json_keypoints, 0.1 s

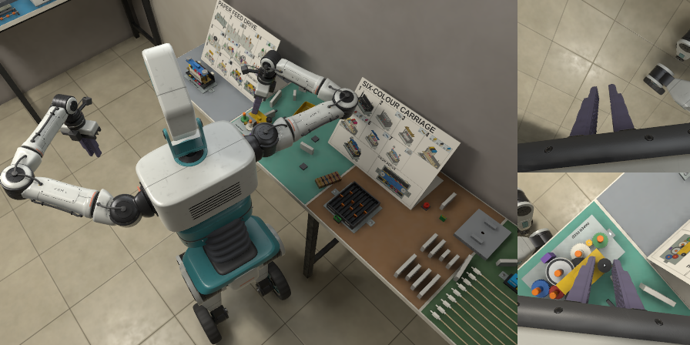R 352 -375 904, 18 21 -96, 75 -66 0, 30. L 470 261 937, 0 0 -100, -69 -72 0, 19. Base. Camera -701 169 2150, 51 -26 -82, -52 -85 -6
{"right": {"points": [330.1, -400.2, 1018.8, 333.4, -358.8, 903.5, 370.8, -391.7, 903.5]}, "left": {"points": [469.7, 260.6, 1056.9, 456.3, 247.0, 936.9, 483.0, 274.8, 936.9]}, "base": [0.0, 0.0, 0.000]}

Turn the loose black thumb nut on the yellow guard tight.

{"right": {"points": [342.4, -385.3, 1020.0, 333.9, -358.1, 900.8, 371.3, -391.0, 901.0]}, "left": {"points": [469.7, 260.9, 1056.9, 456.3, 247.1, 936.9, 482.9, 274.9, 936.9]}}
